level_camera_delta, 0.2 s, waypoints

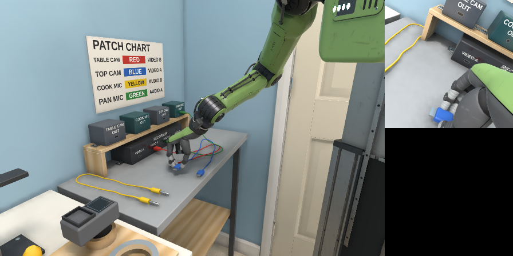R -50 339 695, -5 99 -12, -86 2 51, 15, tips 15 31 124, 24 60 125, 6 62 124, -10 40 62. Base. Camera 1174, 0 29 96, 100 1 0

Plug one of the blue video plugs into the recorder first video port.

R490475508502513502485t502514496i498491497m500493498r500500497 B500500500
